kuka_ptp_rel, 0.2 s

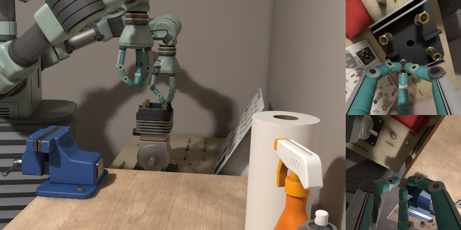R joints 130 45 -100 111 -98 120 -51, 400 -216 349, 0 0 -100, -25 -97 0, 16, tips 0 -16 147, 14 9 147, -14 8 146. L joints 116 15 -107 84 -96 101 -159, 522 47 253, 0 0 -100, -98 21 0, 7, tips 0 11 145, 10 -6 145, -10 -6 145. Torso joints 294. Base. Camera 314 -1334 494, 16 97 -21, 99 -16 3

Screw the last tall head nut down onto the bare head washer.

R: GRIP(16.2)
L: PTP_REL {A1 -0.02, A2 0.03, A3 0.00, A4 -0.14, A5 -0.06, A6 0.20, A7 1.90}
L: GRIP(0.0)
L: SET_thumb({thumb_x 0.0, thumb_y 11.8, thumb_z 5.7})
L: SET_index({index_x 16.0, index_y -5.8, index_z 9.1})
L: SET_middle({middle_x -14.3, middle_y -11.5, middle_z 10.6})
